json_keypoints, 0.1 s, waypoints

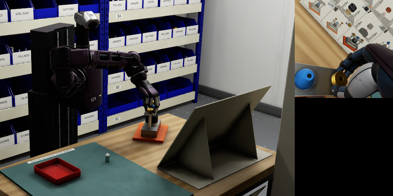R 488 -231 125, -1 0 -100, 96 -28 -1, 19, tips 13 23 104, 21 55 106, 5 53 105, -8 34 53, -18 33 48. Base. Camera 1176 -1876 759, -37 87 -31, 91 40 4
{"arm": {"points": [488.5, -230.3, 244.7, 469.2, -225.3, 124.8, 506.3, -236.1, 124.6], "thumb": [13.0, 22.7, 103.7], "index": [20.5, 54.6, 105.5], "middle": [5.3, 53.4, 105.0], "ring": [-8.3, 34.0, 53.5], "little": [-17.7, 33.1, 48.4]}, "base": [0.0, 0.0, 0.000]}

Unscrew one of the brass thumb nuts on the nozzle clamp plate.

{"arm": {"points": [487.5, -228.6, 244.7, 476.0, -234.2, 124.8, 498.1, -224.6, 124.6], "thumb": [14.0, 36.2, 99.7], "index": [19.0, 44.8, 102.4], "middle": [5.2, 45.4, 102.0], "ring": [-8.2, 34.0, 50.7], "little": [-16.7, 33.1, 47.0]}, "base": [0.2, -0.4, 0.000]}
